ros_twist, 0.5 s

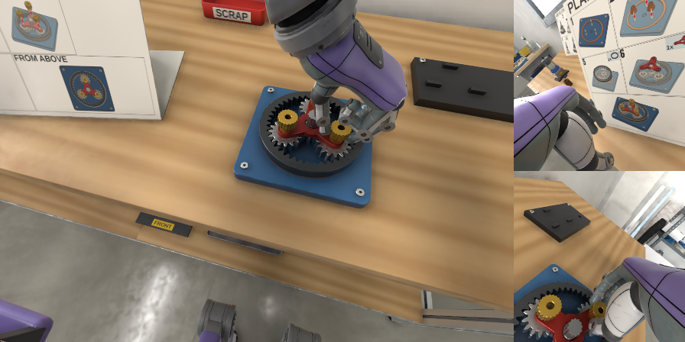R 415 -34 65, 1 0 -100, 7 -100 0, 19, tips 13 29 124, 25 61 125, 6 65 125, -11 43 56. L 292 539 112, 0 0 -100, -50 -86 0, 36, tips 15 -21 124, 24 -72 125, 6 -72 125, -10 -40 66. Base. Head 15 60. Camera 189 18 303, 48 13 -86, 26 -96 0

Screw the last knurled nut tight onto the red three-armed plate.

right_twist: {linear: {x: 0.000, y: 0.001, z: 0.000}, angular: {x: 0.00, y: 0.02, z: 1.39}}
right_gripper: {position: 0.032}
right_thumb: {thumb_x: 0.001, thumb_y: -0.019, thumb_z: 0.001}
right_index: {index_x: -0.001, index_y: 0.022, index_z: 0.000}
right_middle: {middle_x: 0.001, middle_y: 0.016, middle_z: -0.001}
right_ring: {ring_x: 0.002, ring_y: -0.004, ring_z: 0.008}
left_twist: {linear: {x: 0.000, y: 0.000, z: 0.000}, angular: {x: 0.00, y: 0.00, z: 0.00}}
left_gripper: {position: 0.036}
left_thumb: {thumb_x: 0.000, thumb_y: 0.000, thumb_z: 0.000}
left_index: {index_x: 0.000, index_y: 0.000, index_z: 0.000}
left_middle: {middle_x: 0.000, middle_y: 0.000, middle_z: 0.000}
left_ring: {ring_x: 0.000, ring_y: 0.000, ring_z: 0.000}
cmd_vel: {linear: {x: 0.000, y: 0.000}, angular: {z: 0.000}}
head: {pan: 0.00, tilt: 0.00}
